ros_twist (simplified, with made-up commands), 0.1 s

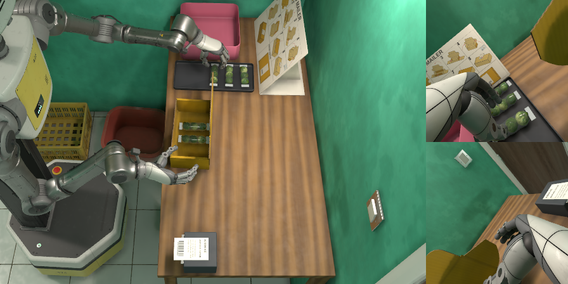R 591 -105 992, 60 77 -22, 72 -64 -26, 79, tips 11 3 134, 25 98 136, 7 98 136, -12 99 131. L 677 400 890, 11 0 -99, -99 1 -11, 41, tips 14 -22 134, 25 -79 136, 6 -80 135, -11 -80 131. Base. Camera 668 -899 2418, 1 52 -85, 100 4 4

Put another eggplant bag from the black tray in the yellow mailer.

right_twist: {linear: {x: 0.000, y: 0.000, z: 0.000}, angular: {x: 0.00, y: 0.00, z: 0.00}}
right_gripper: {position: 0.079}
right_thumb: {thumb_x: 0.000, thumb_y: 0.000, thumb_z: 0.000}
right_index: {index_x: 0.000, index_y: 0.000, index_z: 0.000}
right_middle: {middle_x: 0.000, middle_y: 0.000, middle_z: 0.000}
right_ring: {ring_x: 0.000, ring_y: 0.000, ring_z: 0.000}
left_twist: {linear: {x: 0.000, y: 0.000, z: -0.087}, angular: {x: 0.00, y: 0.00, z: 0.00}}
left_gripper: {position: 0.041}
left_thumb: {thumb_x: 0.000, thumb_y: 0.000, thumb_z: 0.000}
left_index: {index_x: 0.000, index_y: 0.000, index_z: 0.000}
left_middle: {middle_x: 0.000, middle_y: 0.000, middle_z: 0.000}
left_ring: {ring_x: 0.000, ring_y: 0.000, ring_z: 0.000}
cmd_vel: {linear: {x: 0.000, y: 0.000}, angular: {z: 0.00}}
